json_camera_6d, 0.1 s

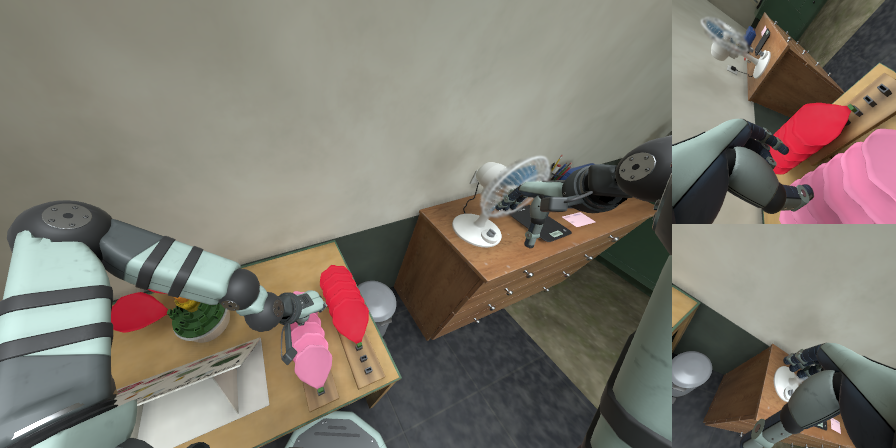R 345 -2 432, 0 71 71, 3 -71 71, 81, tips 13 -10 103, 18 89 104, 3 90 105, -11 90 102. L -65 243 593, -8 63 77, -80 42 -43, 28, tips 12 -12 104, 13 -67 105, 6 -37 62, -8 -34 55. Base. Camera 825, 0 -71 -71
{"right": {"position": [0.345, -0.002, 0.432], "rotation": [-0.999, -0.024, 0.025, 0.035, -0.706, 0.708], "gripper": 0.081, "thumb": [0.013, -0.010, 0.103], "index": [0.018, 0.089, 0.104], "middle": [0.003, 0.090, 0.105], "ring": [-0.011, 0.090, 0.102]}, "left": {"position": [-0.065, 0.243, 0.593], "rotation": [0.595, 0.651, -0.471, -0.799, 0.418, -0.432], "gripper": 0.028, "thumb": [0.012, -0.012, 0.104], "index": [0.013, -0.067, 0.105], "middle": [0.006, -0.037, 0.062], "ring": [-0.008, -0.034, 0.055]}, "base": [0.000, 0.000, 0.000]}

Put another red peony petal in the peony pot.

{"right": {"position": [0.345, -0.002, 0.432], "rotation": [-0.999, -0.024, 0.024, 0.034, -0.706, 0.708], "gripper": 0.081, "thumb": [0.013, -0.010, 0.103], "index": [0.018, 0.089, 0.104], "middle": [0.003, 0.090, 0.105], "ring": [-0.011, 0.090, 0.102]}, "left": {"position": [-0.006, 0.269, 0.607], "rotation": [0.488, 0.693, -0.531, -0.871, 0.342, -0.353], "gripper": 0.028, "thumb": [0.013, -0.011, 0.104], "index": [0.013, -0.067, 0.105], "middle": [0.006, -0.036, 0.062], "ring": [-0.008, -0.034, 0.055]}, "base": [0.000, 0.000, 0.000]}
